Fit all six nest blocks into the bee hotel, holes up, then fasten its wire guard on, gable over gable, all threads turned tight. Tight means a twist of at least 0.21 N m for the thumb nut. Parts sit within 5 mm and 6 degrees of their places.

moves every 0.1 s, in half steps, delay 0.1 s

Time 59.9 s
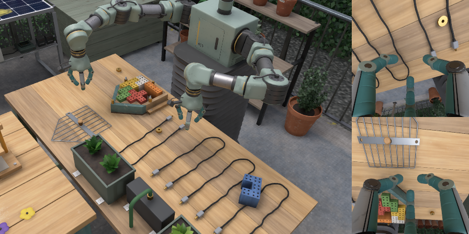C542 R414731543500600500469500595034t500475646i521512647m478513647e449671605 L536736494499600500416499554057t500537647i531482646m469482646e605674480

L633496384500424498500
L633496384500426500500
L633496384498428500500
L635496384498430500500
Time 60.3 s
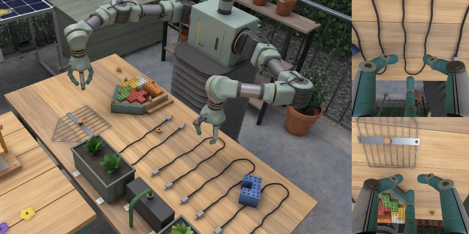C542 R414731543500600500469500595034t500475646i521512647m478513647e449671605 L556736476499600500402499517057t500537647i531482646m469482646e627677483

L635496384500432498500
L633496384500436498500
L633498384500442498500
L633502386498446498500
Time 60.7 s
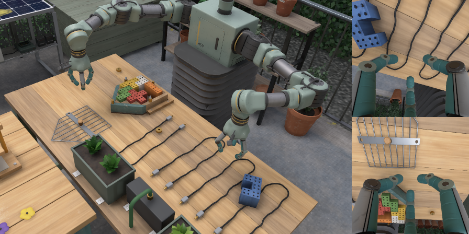C542 R414731543500600500469500595034t500475646i521512647m478513647e449671605 L576736458499600501401499483057t500537647i532482646m469482646e640679487

L626510391498454498500
L615520402498462498500
L586530429498474500500
L555536456498484500500
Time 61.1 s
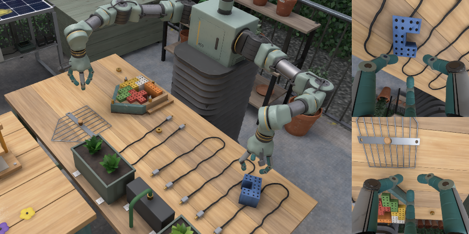C542 R414731543500600500469500595034t500475646i521512647m478513647e449671605 L593738442500600500407500462057t500537647i532482646m469482646e645681490

L526528481
L511516493
hold
hold
